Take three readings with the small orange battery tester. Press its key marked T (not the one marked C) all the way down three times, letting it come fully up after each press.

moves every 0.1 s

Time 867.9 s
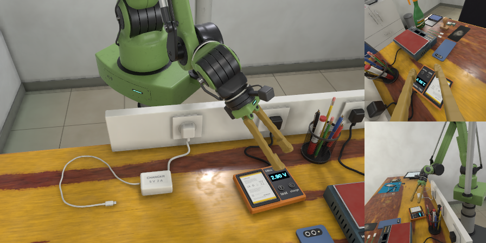C542 R558642376559572463448500415054e487494476

R497487503500500499540
R498492502500500499537
hold
R501498501
hold
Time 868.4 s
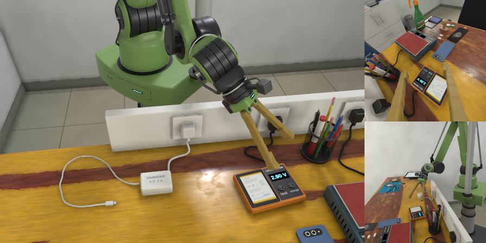C542 R557639376560571463448500415096e485492480

hold
hold
R501500501
hold
hold
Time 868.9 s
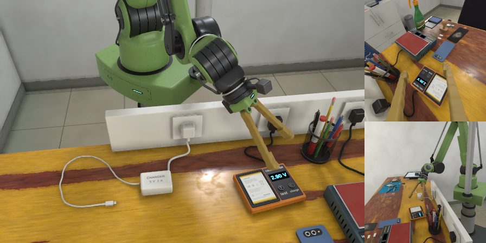C542 R557639376560571463448500415096e485492480

hold
hold
hold
hold
hold
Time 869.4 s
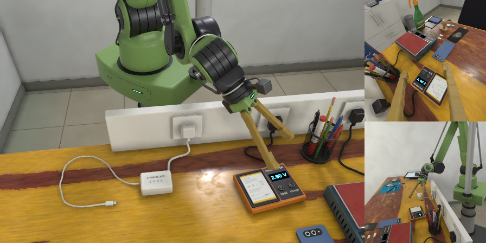C542 R557639376560571463448500415096e485492480

done
